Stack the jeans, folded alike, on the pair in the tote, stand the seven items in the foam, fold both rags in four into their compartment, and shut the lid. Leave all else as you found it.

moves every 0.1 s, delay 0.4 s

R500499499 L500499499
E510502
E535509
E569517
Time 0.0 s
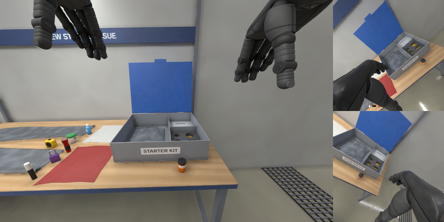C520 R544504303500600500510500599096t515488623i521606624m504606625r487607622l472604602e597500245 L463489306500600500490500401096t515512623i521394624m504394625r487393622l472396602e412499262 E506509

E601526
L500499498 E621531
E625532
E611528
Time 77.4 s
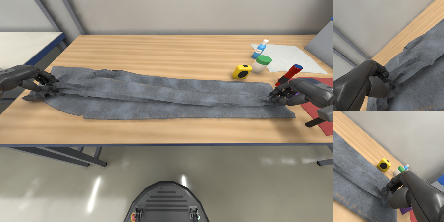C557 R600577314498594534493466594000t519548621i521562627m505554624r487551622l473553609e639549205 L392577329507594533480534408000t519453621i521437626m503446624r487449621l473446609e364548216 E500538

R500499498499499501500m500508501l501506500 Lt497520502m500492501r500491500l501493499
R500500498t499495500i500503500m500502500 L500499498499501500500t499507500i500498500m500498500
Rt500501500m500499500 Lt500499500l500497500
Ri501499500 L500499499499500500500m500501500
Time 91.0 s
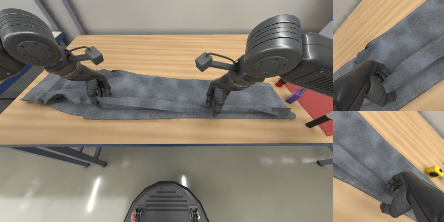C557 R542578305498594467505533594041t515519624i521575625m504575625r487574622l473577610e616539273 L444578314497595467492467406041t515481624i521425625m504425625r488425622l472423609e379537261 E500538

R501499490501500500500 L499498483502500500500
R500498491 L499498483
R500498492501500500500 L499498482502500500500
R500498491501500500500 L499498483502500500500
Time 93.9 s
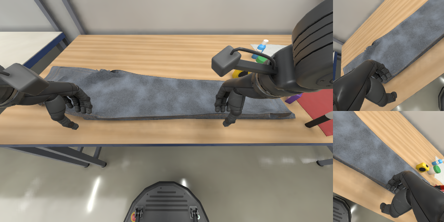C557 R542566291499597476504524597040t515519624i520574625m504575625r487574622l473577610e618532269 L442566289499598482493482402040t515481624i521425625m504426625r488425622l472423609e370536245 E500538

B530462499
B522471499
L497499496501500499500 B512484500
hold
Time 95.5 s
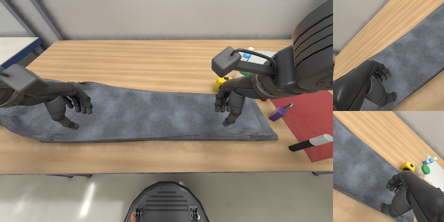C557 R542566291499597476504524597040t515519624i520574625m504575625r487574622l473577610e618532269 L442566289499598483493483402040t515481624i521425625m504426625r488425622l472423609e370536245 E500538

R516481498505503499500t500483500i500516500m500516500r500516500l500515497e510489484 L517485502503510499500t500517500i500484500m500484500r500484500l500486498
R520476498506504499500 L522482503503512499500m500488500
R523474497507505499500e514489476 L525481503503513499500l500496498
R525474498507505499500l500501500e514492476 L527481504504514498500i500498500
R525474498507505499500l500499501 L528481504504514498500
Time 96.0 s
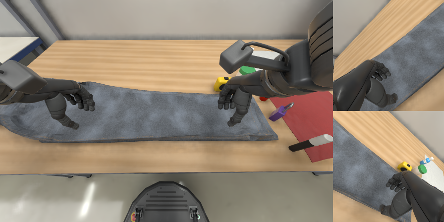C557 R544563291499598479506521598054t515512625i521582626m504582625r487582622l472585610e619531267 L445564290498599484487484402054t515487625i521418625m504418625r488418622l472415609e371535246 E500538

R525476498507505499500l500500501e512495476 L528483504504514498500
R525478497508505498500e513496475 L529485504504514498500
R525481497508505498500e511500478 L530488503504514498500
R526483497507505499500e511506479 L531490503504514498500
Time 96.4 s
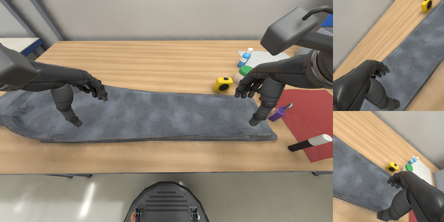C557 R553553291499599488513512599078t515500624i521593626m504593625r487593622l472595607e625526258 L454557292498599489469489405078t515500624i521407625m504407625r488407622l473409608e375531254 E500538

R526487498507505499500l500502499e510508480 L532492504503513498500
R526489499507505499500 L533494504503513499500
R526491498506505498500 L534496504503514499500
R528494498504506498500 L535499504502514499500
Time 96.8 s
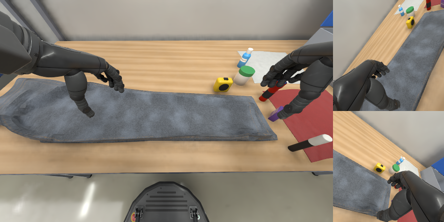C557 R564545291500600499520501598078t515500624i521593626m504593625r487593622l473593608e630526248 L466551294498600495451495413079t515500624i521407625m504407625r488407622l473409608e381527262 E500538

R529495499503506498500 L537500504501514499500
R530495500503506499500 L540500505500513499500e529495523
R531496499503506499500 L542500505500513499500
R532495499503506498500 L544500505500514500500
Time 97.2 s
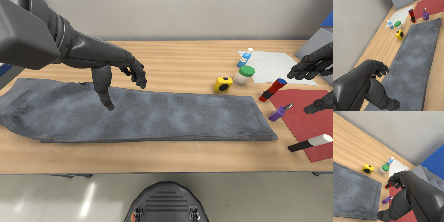C557 R574540291502600508526492596078t515500624i521593626m504593625r487593622l473592608e634529240 L480549296499600499435499424079t515500624i521407625m504407625r488407622l473409608e389525271 E500538

R532495499503506498500 L545501504500514500500
R532496500503506498500 L545502504501513499500
R532497500503506499500 L545502504501513499500
R531497500503506499500 L546502504500514499500e542501516
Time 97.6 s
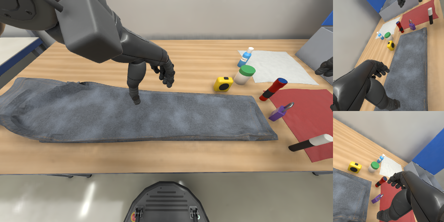C557 R587538290505599512535487593078t515500624i521593626m504593625r487593622l473592608e637534232 L496549298500600500422500438079t515500624i521407625m504407625r488407622l473409608e401523280 E500538

R530497499503506498500 L546502504500514500500
R530497499503506498500 L546503504501513500500
R529497499503506498500 L546504503501513499500
R528497499503506498500 L545504503500514499500
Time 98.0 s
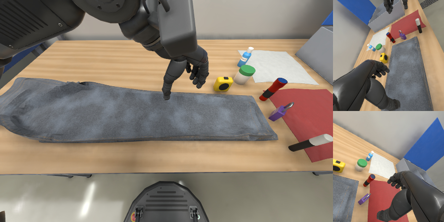C557 R599537291508599515541483590078t515500624i521593626m504593625r487593622l473592608e638540224 L513550300500600500412500452079t515500624i521407625m504407625r488407622l473409608e417523289 E500538

R525498500503507498500 L542504503500514499500
R523498499503507498500 L541505502500513499500e542504501
R521498499503506499500 L539507501501510499500e538497497
R520498499503505499500 L538511500501508499500e535492494
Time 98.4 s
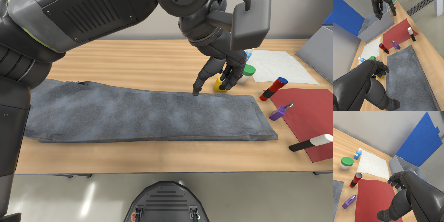C557 R613536291511598518549479585078t515500624i521593626m504593625r487593622l473592608e639544218 L534551302499600500404499473079t515500624i521407625m504407625r488407622l473409608e435524294 E500538

R518499499502504498500 L535518500500506499500e531492493
R515499499502504498500 L533523501500504499500e529497493
R512498499502504498500 L529524501501503498500e527504495
R510498499502503498500 L524522500501503498500
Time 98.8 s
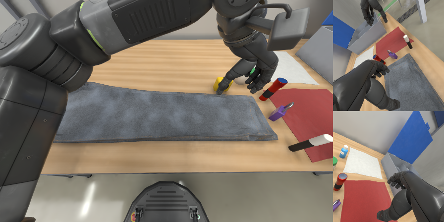C557 R624536291515597521556474579078t515500624i521593626m504593625r487593622l473592608e639546214 L552554303500600500400500491079t515500624i521407625m504407625r488407622l473409608e453526295 E500538

R507499498501502499500 L517517500
R504499499501502499500 L511511499500502499500
R501498499 L505504499
L501500499500500500500
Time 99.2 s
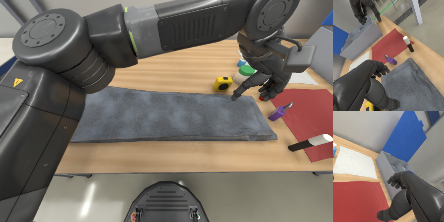C557 R630536291518596523559471575078t515500624i521593626m504593625r487593622l473592608e639548211 L564562304500600500400500497079t515500624i521407625m504407625r488407622l473409608e465525292 E500538

hold
hold
hold
hold
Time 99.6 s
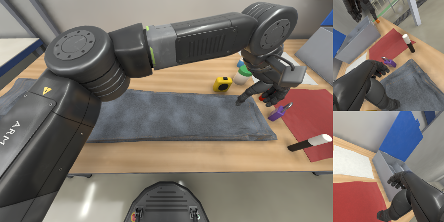C557 R633537291520595524562469572078t515500624i521593626m504593625r487593622l473592608e638549210 L571569304502600500400502501079t515500624i521407625m504407625r488407622l473409608e470529292 E500538

hold
R498498499 L498498499
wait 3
L498502498
L498505497
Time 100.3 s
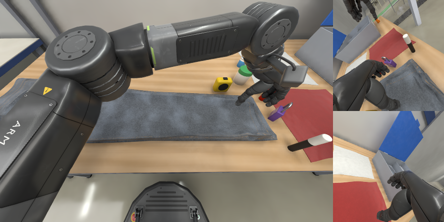C557 R633536291520595524561469573078t515500624i521593626m504593625r487593622l473592608e638549210 L571569304502600500400502500079t515500624i521407625m504407625r488407622l473409608e470529292 E500538

L498509496
L498510496
L498512496
L498512496
L498512495
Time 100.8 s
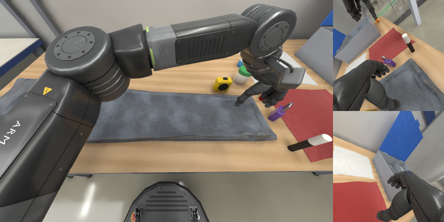C557 R633536291520595524561469573078t515500624i521593626m504593625r487593622l473592608e639549210 L571570304502600500400502500079t515500624i521407625m504407625r488407622l473409608e470529292 E500538

L498510496
L498509496
L498506497
L498503498
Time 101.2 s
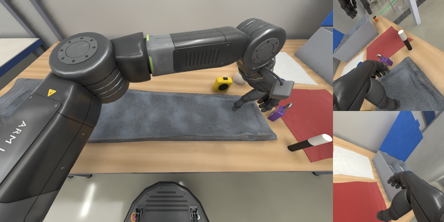C557 R633536291520595524561469573078t515500624i521593626m504593625r487593622l473592608e639549210 L571575303501600500400501500079t515500624i521407625m504407625r488407622l473409608e469532293 E500538

hold
hold
hold
L499500499
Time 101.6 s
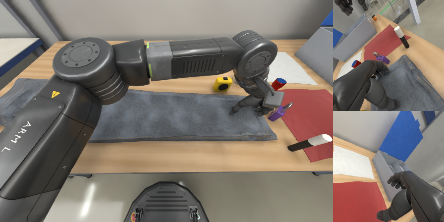C557 R633536291520595524561469573078t515500624i521593626m504593625r487593622l473592608e639549210 L570579302501600500400501500079t515500624i521407625m504407625r488407622l473409608e468534294 E500538

L500501499
L499503499
L499503499
L499503499
L499503499
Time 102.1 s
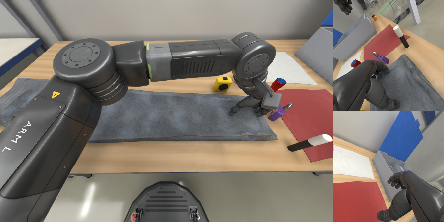C557 R633536291520595524561469573078t515500624i521593626m504593625r487593622l473592608e639549210 L570580302502600500400502500079t515500624i521407625m504407625r488407622l473409608e468534294 E500538

L499503499
L499504499
L499504499
L499504499
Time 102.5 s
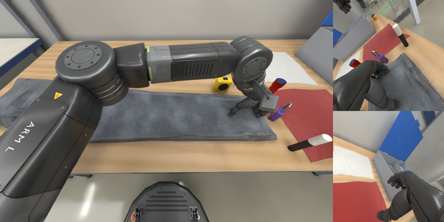C557 R633536291520595524561469573078t515500624i521593626m504593625r487593622l473592608e639549210 L570581302502600500400502500079t515500624i521407625m504407625r488407622l473409608e468535294 E500538

Lt501499500
L499503499
hold
hold
Lt501494501i500502500m500501500r500505500l499500500
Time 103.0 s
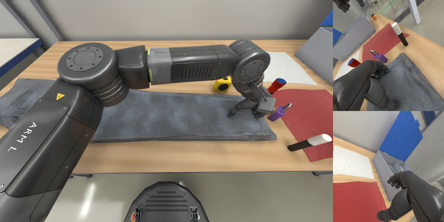C557 R633536292520595524561469573078t515500624i521593626m504593625r487593622l473592608e639549210 L570583302502600500400502500079t514500624i521407625m504407625r488407622l473409608e468536294 E500538

Lt501484501i500507501m500504500r500506500l499501501
Lt501475500i500512501m500507500
Lt502474499i500512500
Lt503465495i500517499m500509500r500503500l500502500
Lt502472494i500515498m500510499r500507500l500506500
Lt502481496i500509499m500507499r500506500
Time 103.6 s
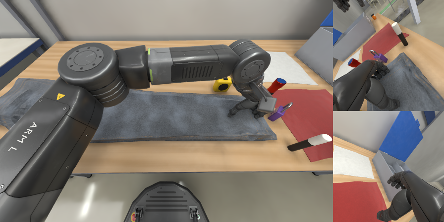C557 R633536292520595524561469573078t515500624i521593626m504593625r487593622l473592608e639549210 L570583302502600500400502500073t514497625i521410626m504409625r488411622l472410609e468536294 E500538

R499499499 Lt500503500i500498500m500500499r500501500l500501500
Lt499521503i500489501m500494501r500496500l500496500
Lt499524502i500486500m500492501r500495500l501497500
Lt500525502i500488500m500493501
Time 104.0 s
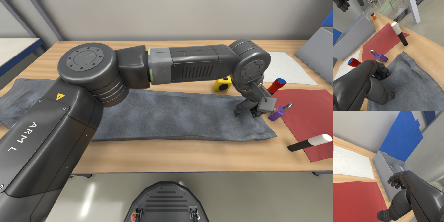C557 R633536292520595524561469573078t515500624i521593626m504593625r487593622l473592608e639549210 L570583302501600500400501500032t516469622i521426625m504420625r488416622l472415609e468536294 E500538

Lt501522501l500499500
Lt501518499i500499500m500499500
Lt501515499m500501500l499498500
Lt501502500i500501500m500500501r500504500l500503500
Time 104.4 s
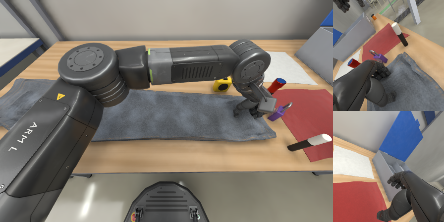C557 R633537292520595524561469573078t515500624i521593626m504593625r487593622l473592608e639549210 L571583302502600500400502500052t514482624i521416625m504414625r488414622l473412609e468536294 E500538

Lt501482500i500507500m500504500l500504500
Lt502462495i500517499m500508499
Lt505447485i500526496m500514497
Lt505454483i500525495m500516497r500506500l500505500
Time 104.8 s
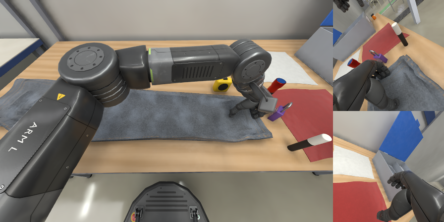C557 R633537292520595524561469573078t515500624i521593626m504593625r487593622l473592608e638549210 L571583302501600500400501500070t515497624i521413625m504413625r488413622l472410609e468536294 E500538

Lt503475490i500518496m500516498r500511500l500511500
L499501499t500495499i500510498r500515500l500515500
L499501499t499503503i499508499m500506500r500513500l500513500
L499502499t499508505i500505500m500503501r500510500l500509500
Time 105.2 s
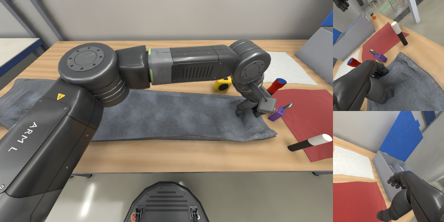C557 R633536292520595524561469573078t515500624i521593626m504593625r487593622l473592608e639549210 L570583302501600500400501500015t517458618i521432623m504423624r488417622l473415609e468536294 E500538

L499503499t499511505i500502500m500501501l500505500
Lt499510505i500500501r500504500l500504500
Lt499508503r500503500l500503500
L498504499t499508503i500498501m500499501r500501500l500501500
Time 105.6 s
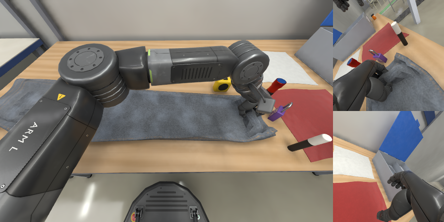C557 R633536291520595524561469573078t515500624i521593626m504593625r487593622l473592608e639549210 L570583302502600500400502500005t517454617i521435624m504433623r488432622l473431609e468536294 E500538

Lt499515503i500492501m500494501r500493500l499493501
L498504500t499522503i500486501m500488501r500489500l500486500
Lt499524503i500485501m500487501r500489500l500486500
L498504500t499524502i500487500m500489500r500489499l500489499
Lt499523502i500491500m500493500
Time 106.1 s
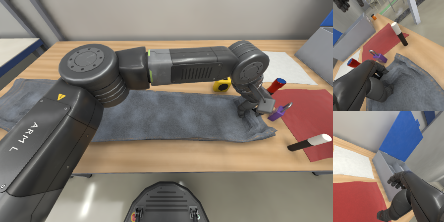C557 R633537292520595524561469573078t515500624i521593626m504593625r487593622l473592608e639549210 L571583302502600500400502500011t516461621i521436625m504434624r488437622l473436609e468536294 E500538

L497503500t500523502i500494500m500495500
Lt500522501i500498500m500498500r500498500
Lt501519500i500502500m500501500
Li500503500m500502500
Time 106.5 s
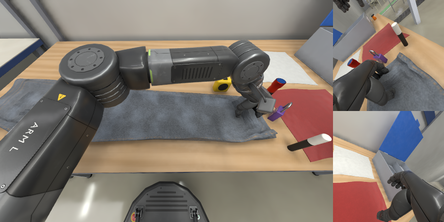C557 R633537292520595524561469573078t515500624i521593626m504593625r487593622l473592608e639549210 L571583302502600500400502500037t515473623i521422625m504422625r488424622l473421610e468536294 E500538

Lt501500500i500505500m500505500r500502500l500502500
L498503499t501497500
Lt501496500
Lt501495501
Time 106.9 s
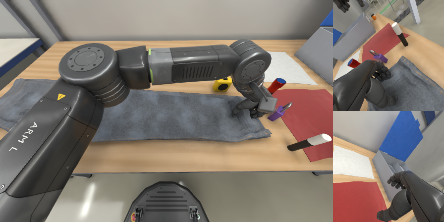C557 R633537292520595524561469573078t515500624i521593626m504593625r487593622l473592608e639549211 L571583302502600500400502500057t514489624i521417625m504418625r488420621l472418609e468536294 E500538

Lt501498501r500502500l500502500
Lt502480498i500510499m500505499r500506500l500506500
Lt504463491i500519496m500510498
Lt505456487i500522495m500512497r500505500l500505500
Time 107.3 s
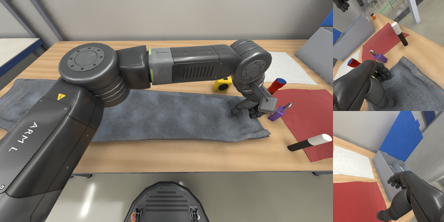C557 R633536292520595524561469573078t515500624i521593626m504593625r487593622l473592608e639549210 L571583302501600500400501500053t514490624i521422625m504422625r488422621l472420609e468536294 E500538

Lt503470490i500517496m500512498r500507500l500507500
Lt501492498i500508499r500509500l500509500
L498501499t499501502i499506500m500505501r500509500l500509500
L499502499t499505503i499504500r500508500l500508500
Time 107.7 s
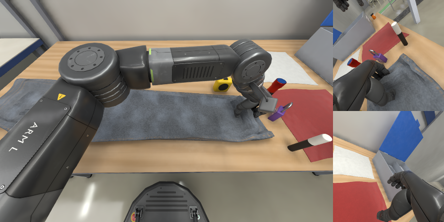C557 R633537292520595524561469573078t515500624i521593626m504593625r487593622l473592608e639549210 L571583302501600500400501500020t516466621i521435623m504429624r488427621l472425609e468536294 E500538

L499503499t499507503i500503500m500502501r500506500l500506500
Lt499507503m500502501r500505500l500505500
L498504500t499506503i500500501m500500501r500502500l500501500
Lt499510503i500495501m500495501r500495500l500494501
